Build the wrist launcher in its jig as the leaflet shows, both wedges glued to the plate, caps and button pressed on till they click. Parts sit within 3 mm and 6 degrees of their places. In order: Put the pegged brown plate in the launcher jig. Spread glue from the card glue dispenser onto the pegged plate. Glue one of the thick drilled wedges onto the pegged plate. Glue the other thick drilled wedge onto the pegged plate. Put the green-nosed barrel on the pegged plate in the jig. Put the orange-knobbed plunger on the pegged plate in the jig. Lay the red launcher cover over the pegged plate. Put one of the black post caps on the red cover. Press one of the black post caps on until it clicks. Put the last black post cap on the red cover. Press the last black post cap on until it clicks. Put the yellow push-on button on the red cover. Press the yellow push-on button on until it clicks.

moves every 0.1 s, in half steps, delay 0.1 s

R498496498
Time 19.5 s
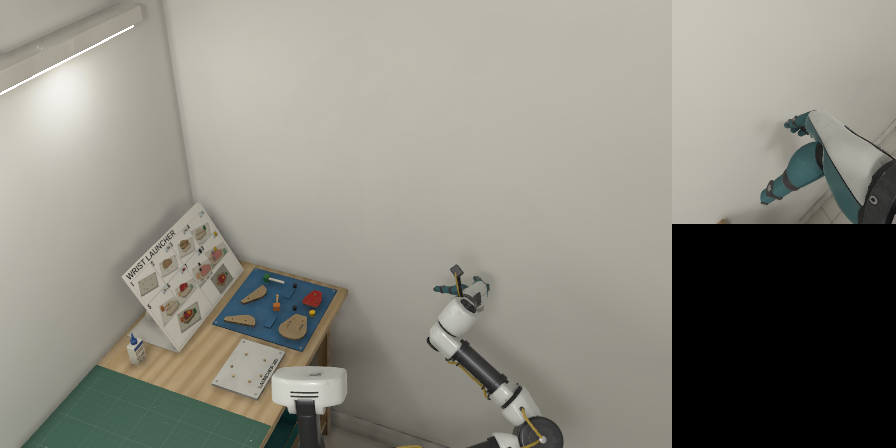C536 R585779559471548583595504532096t515488623i521606624m504606625r487607622l472604602e614801456

R498490496
R497478494502500500500e502488498
R499462492e503470494
R499448492e503448488
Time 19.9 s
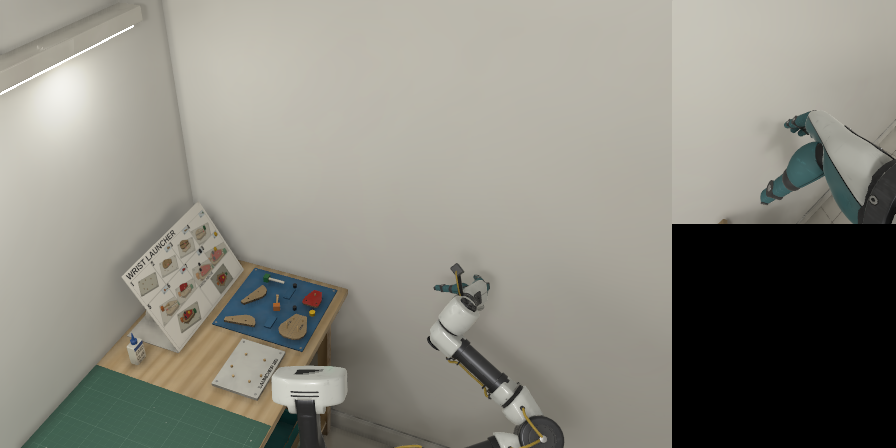C536 R585777559470547583595504532096t515488623i521606624m504606625r487607622l472604602e614799455

R497442494e500426480
R498436496500500500500e496410472
R498440498e496414476
R496448498e499430484
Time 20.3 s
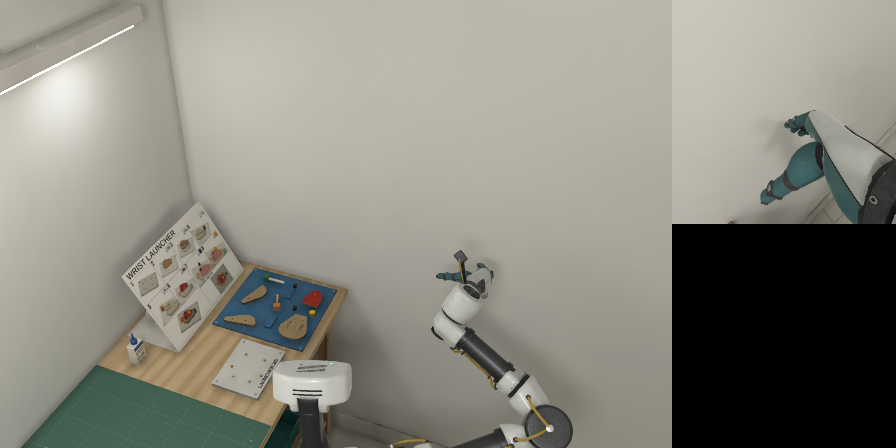C536 R585764558471547583595503532096t515488623i521606624m504606625r487607622l472604602e613778448

R496450500e499436488
R498450500e499436488
R498450498e499438490
R496450498e499438490
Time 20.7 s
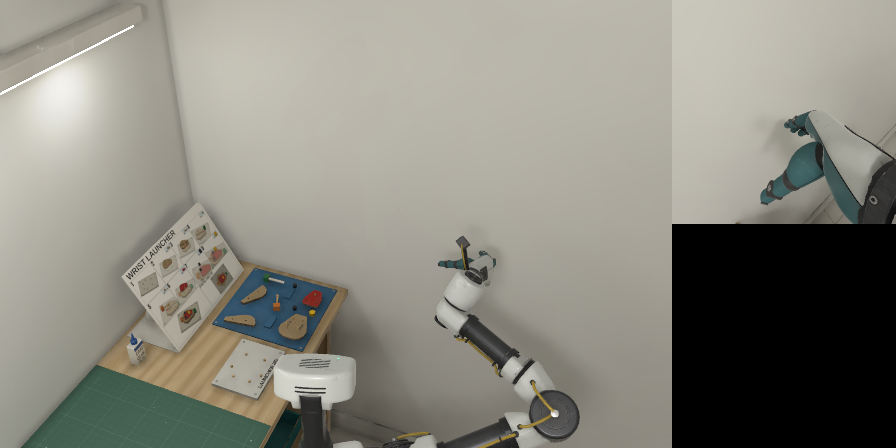C536 R585754558470547583595504532096t515488623i521606624m504606625r487607622l472604602e612763445

R496450500e497436490
R498452500e497440492
R498456500e499444494
R498456500e497444494
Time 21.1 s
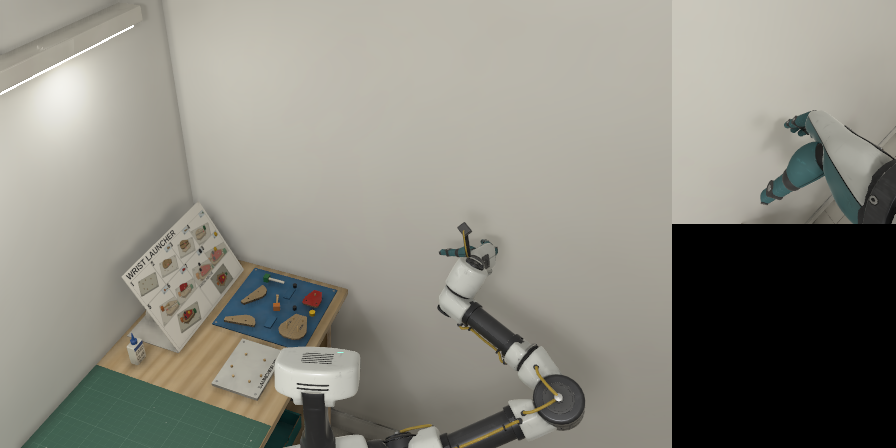C536 R585746559471547583595504532096t515488623i521606624m504606625r487607622l472604602e611752443

R496460500e497448494
R496464500e500456498
R496474500498500500500e506470503
R496488502
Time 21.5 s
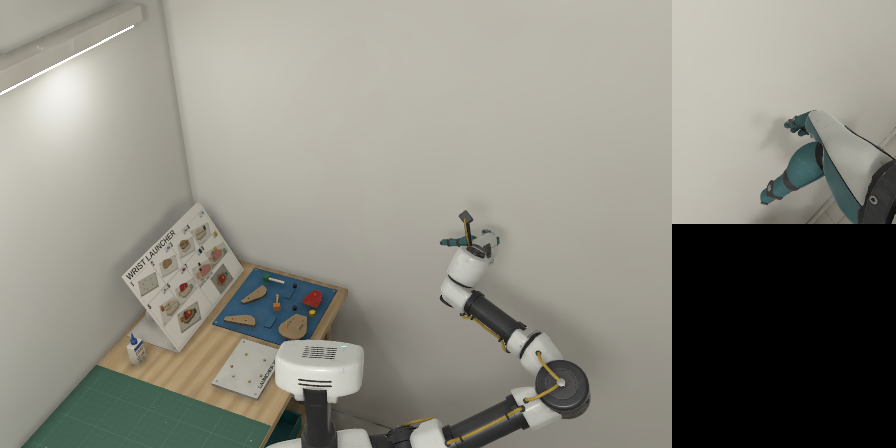C536 R585739559471547583595504531096t515488623i521606624m504606625r487607622l472604602e610738442

hold
hold
hold
hold
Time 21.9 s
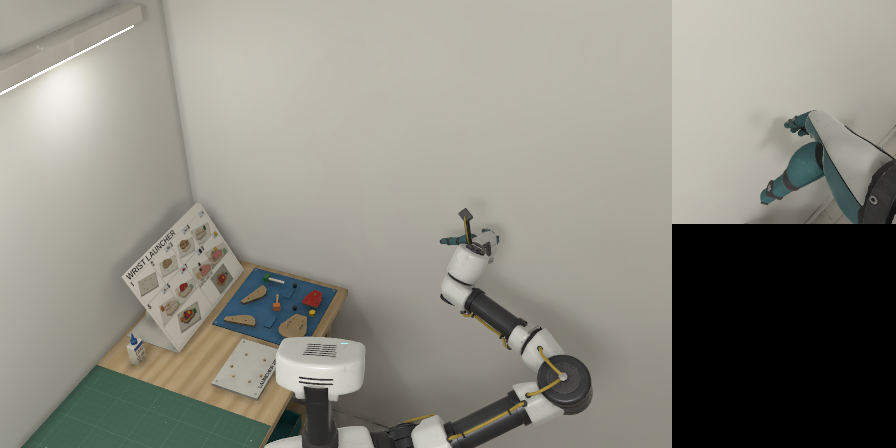C536 R585739560470548583595504531096t515488623i521606624m504606625r487607622l472604602e610737442

hold
hold
R498500500500498498500
R497508506499494494500
R495518512499490490500
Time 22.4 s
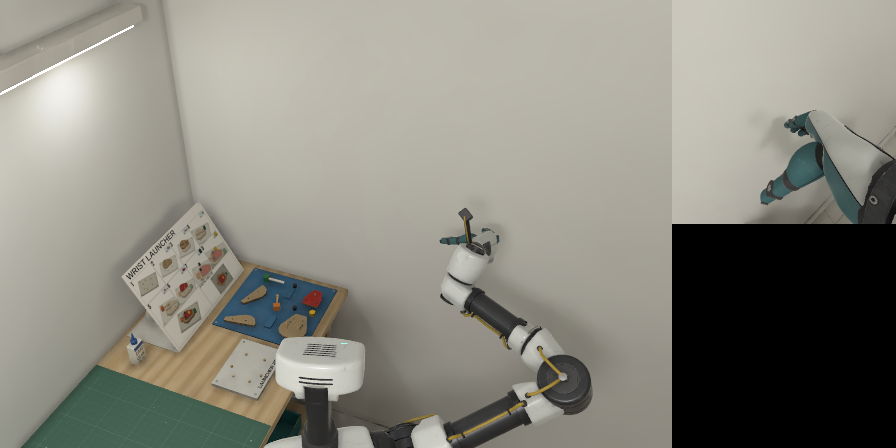C536 R585739560470548582595503532096t515488623i521606624m504606625r487607622l472604602e611739443

R496528518499488484500
R494538525498484480500
R492548527498482478500
R490560529500478474500
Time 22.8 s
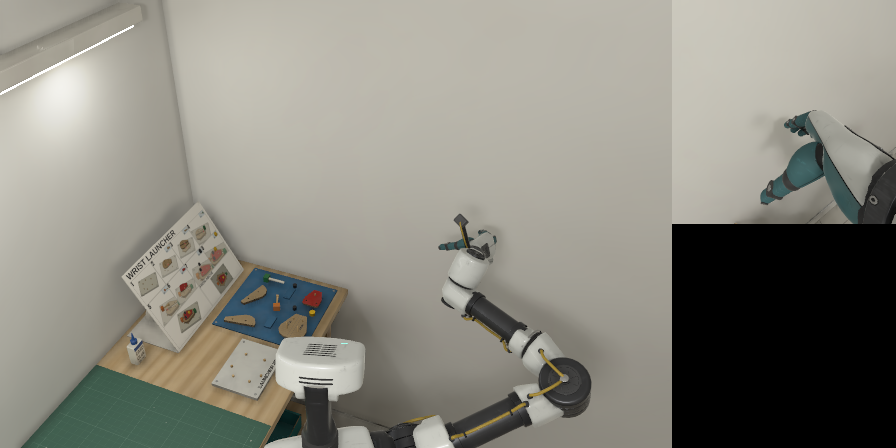C536 R584745563469552579592495540096t515488623i521606624m504606625r487607622l472604602e613744446

R490570529499478470500
R490578527499478466500
R490584523499478464500
R490590519501476464500
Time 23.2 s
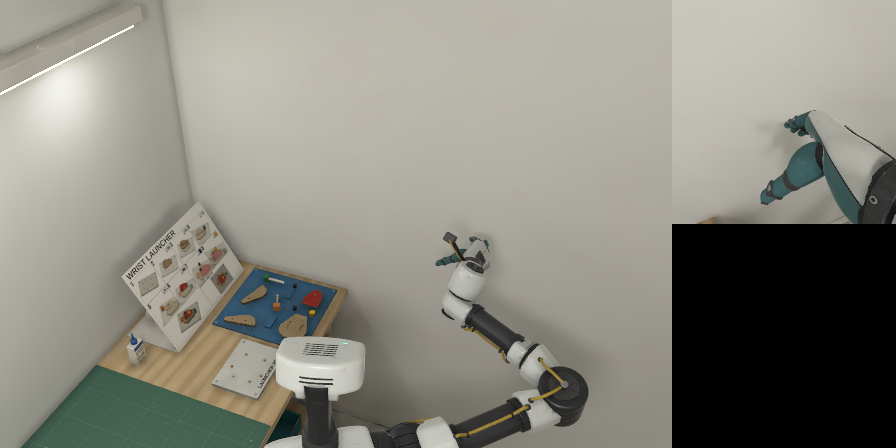C536 R583763570469562572579475555096t515488623i521606624m504606625r487607622l472604602e616764453

R491598517501478462500
R491602511501480460500
R490602505500482458500
R488600499501484460500e481608494
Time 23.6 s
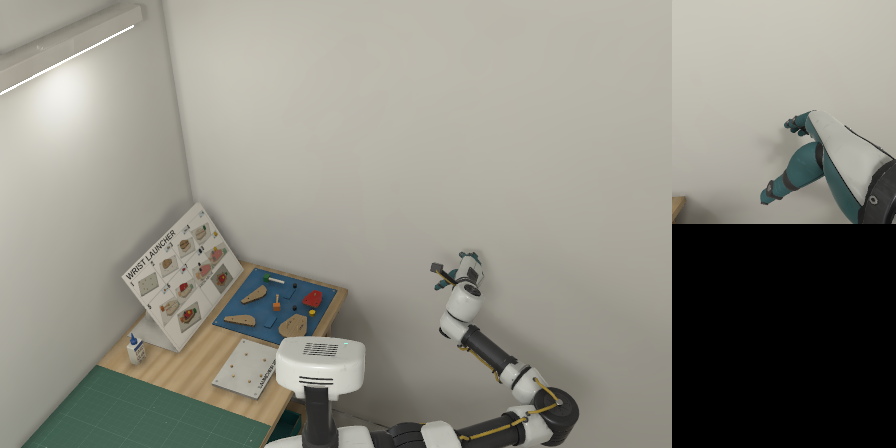C536 R582781573475569568563458565096t515488623i521606624m504606625r487607622l472604602e616783455

R490598495501486460500e479600488
R489592491501488462500
R491582487499490466500
R489574485499492468500
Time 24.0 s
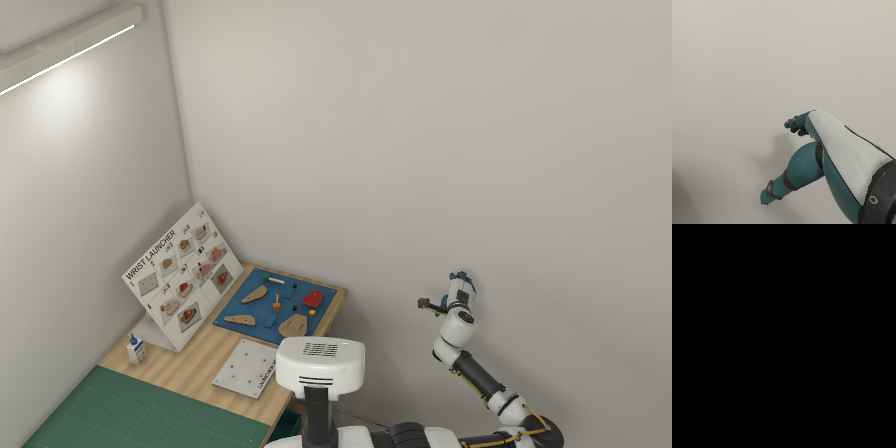C536 R581802572489575566542444571096t515488623i521606624m504606625r487607622l472604602e612804453

R491564485500494472500
R491552487500494476500
R493540487498496480500
R493528489499498486500
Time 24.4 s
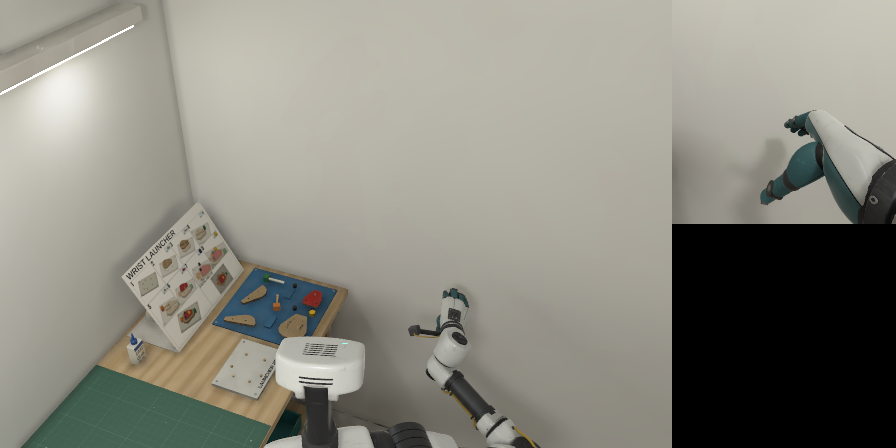C536 R580818569502576565524437574096t515488623i521606624m504606625r487607622l472604602e605819448

R495516492499498492500
hold
hold
hold
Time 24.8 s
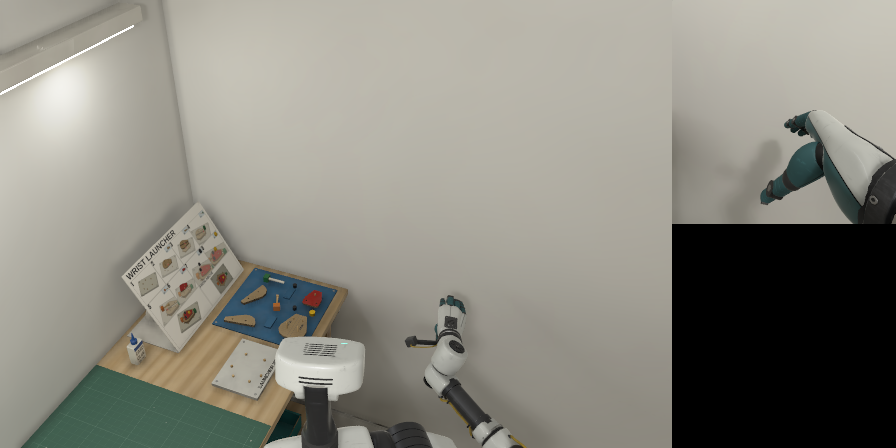C536 R580821567506577564520436574096t515488623i521606624m504606625r487607622l472604602e605820447

hold
hold
R494492499
hold
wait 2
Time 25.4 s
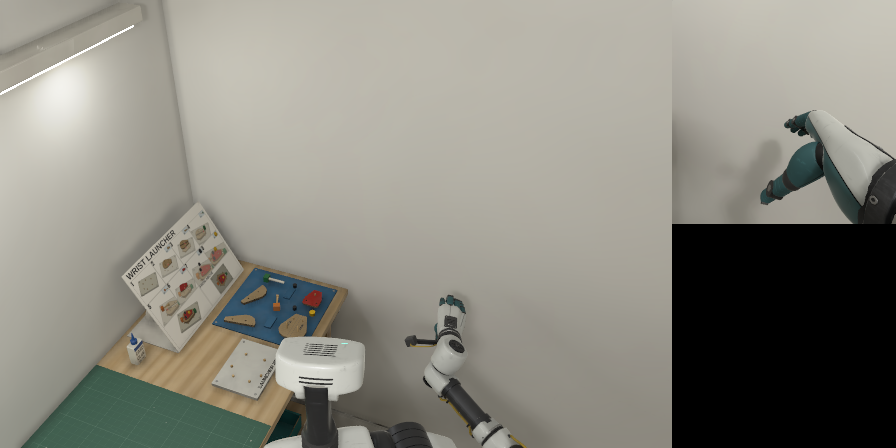C536 R579821567505577564521436574096t515488623i521606624m504606625r487607622l472604602e604821447

hold
Rr500498500
Ri501500500m501500500r500475500l501490505
Ri502500500m502500500r501445484l504460505
Ri502500500r502441458l507438483
Rr502463446l506449456
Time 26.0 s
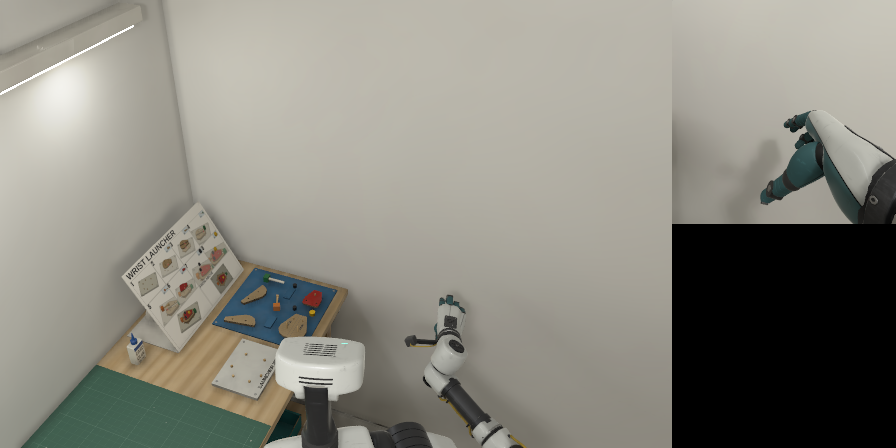C536 R579821567505577564521436574096t515488623i523605624m505606625r488563614l475576610e604821447

Rr501488463l503477457
Rr501499486l500498475
Rr500501497l500501494
Rr500501499l501500498 B500500501
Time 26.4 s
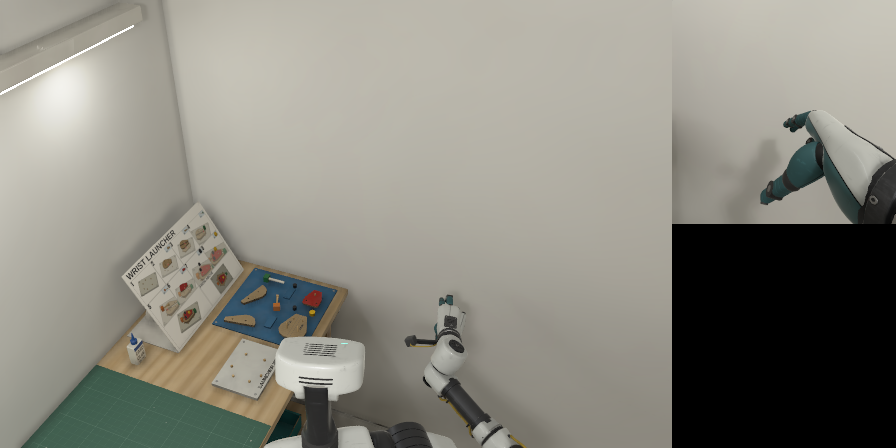C536 R579821567505577564521436574096t515488623i523606624m506606625r490540568l478539562e604821447

Rr500500499l501500498 B500498506
B500494514
B501489524
B501485534
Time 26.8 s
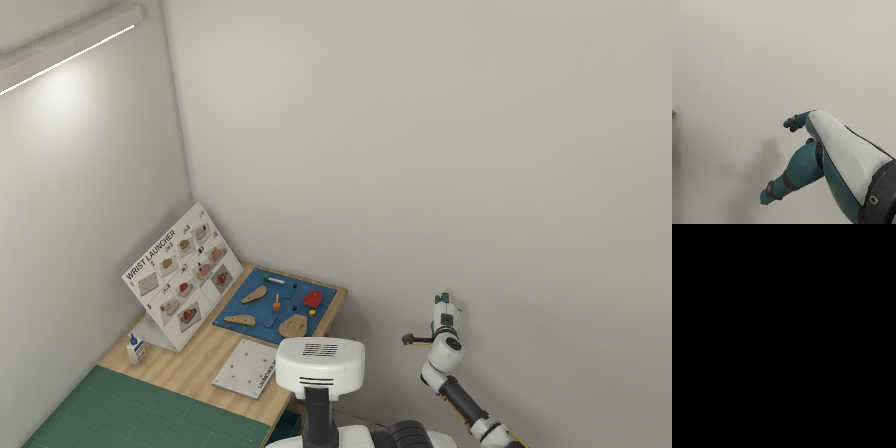C536 R575820571503576564517436575096t515488623i523606624m506606625r490540566l479539560e605821453

R500498502 B501482543
B502478551
B502475559
B503473566
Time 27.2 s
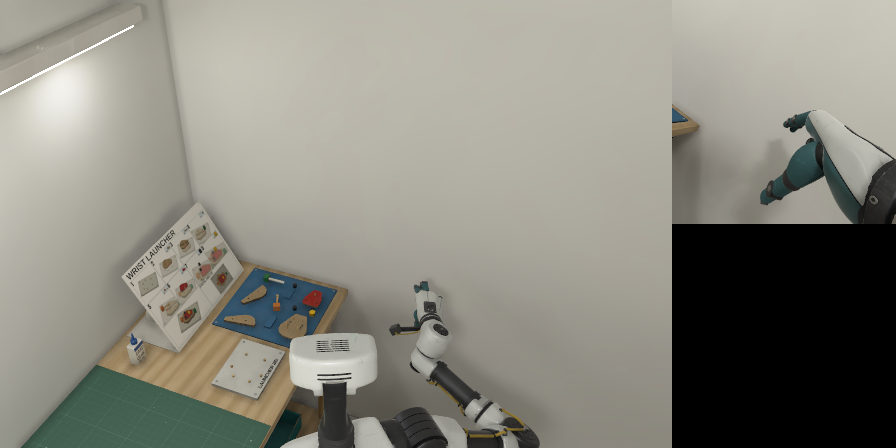C536 R561820583494577564508436577096t515488623i523606624m506606625r490540566l479539560e606821466

B503471570
B503468574
B503467578
B504467578
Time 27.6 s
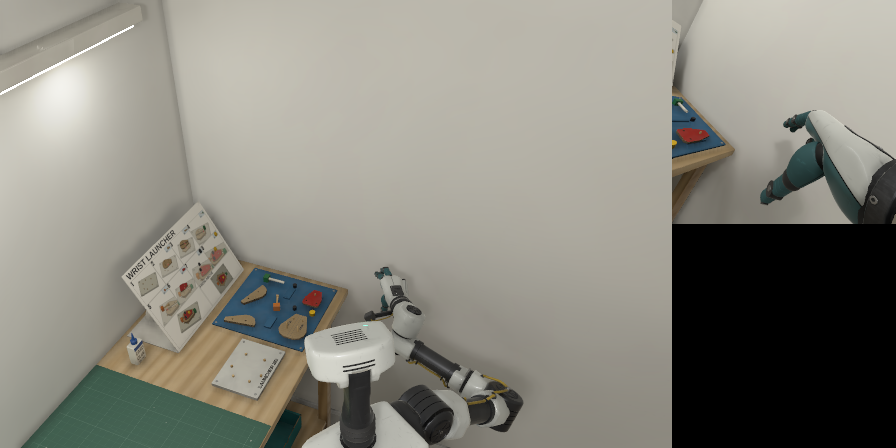C536 R531821600479577561488436576096t515488623i523606624m506606625r490540566l479539560e602821500

B504466580
B504468577
B503468577
B503470573
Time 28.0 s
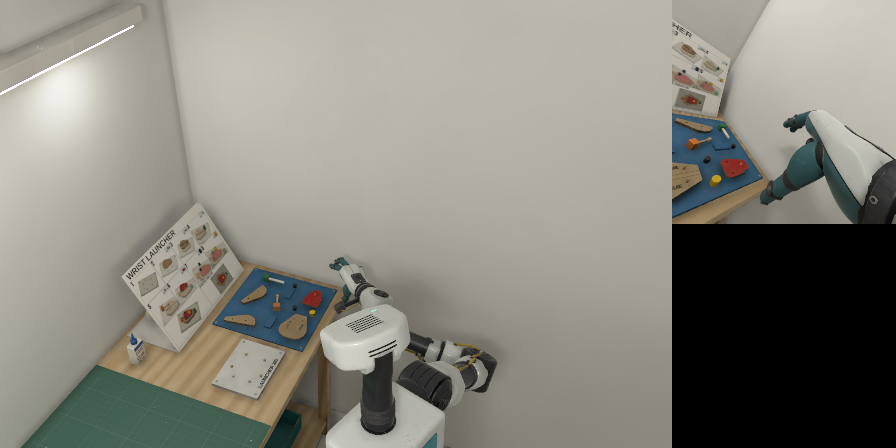C536 R503821608466577555473436572096t515488623i523606624m506606625r490540566l479539560e595821522

B503471569
B503474561
B502476556
B501480549
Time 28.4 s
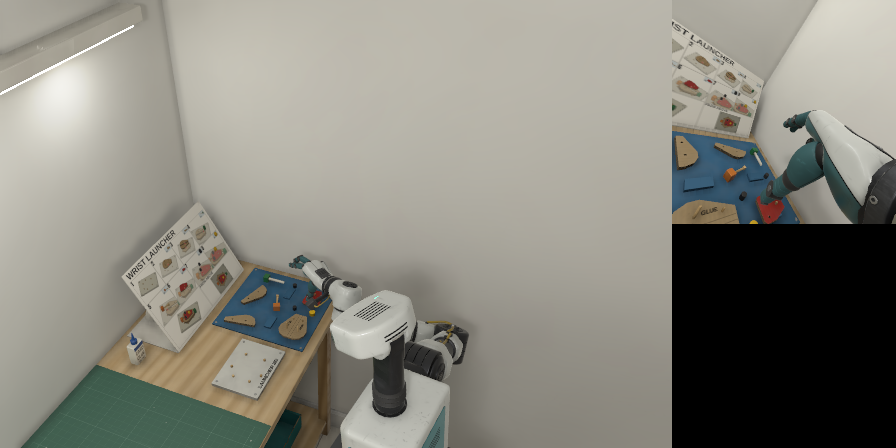C536 R474820609456577547458436565096t515488623i523606624m506606625r490540566l479539560e581821545

B501484539
B501487531
B501491521
B500495511
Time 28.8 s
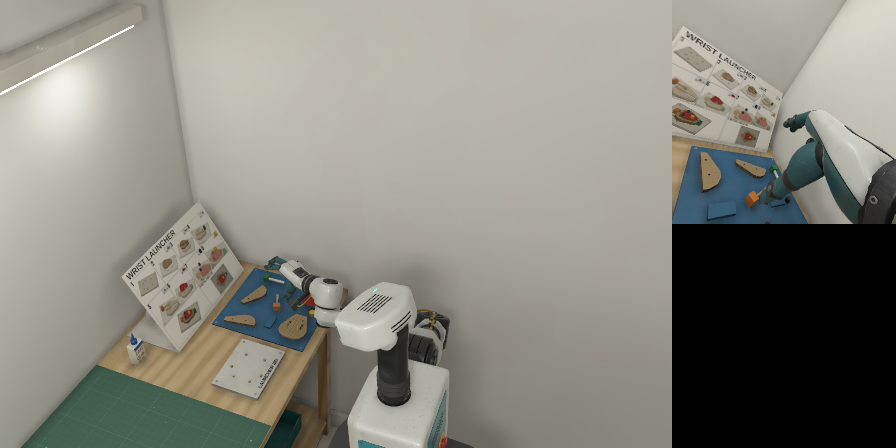C536 R458820607451577542451436560096t515488623i523606624m506606625r490540566l479539560e571821557

hold
hold
hold
hold
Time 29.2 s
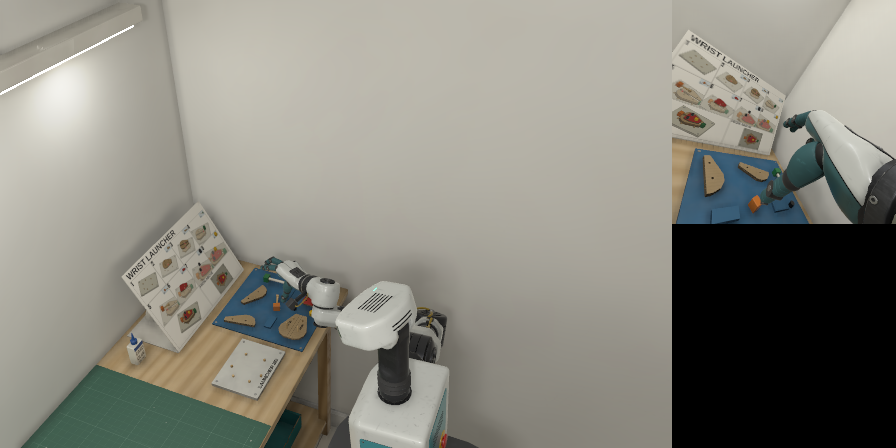C536 R457820607451577541451436559096t515488623i523606624m506606625r490540566l479539560e569821559

hold
E493508
E472532
E444564
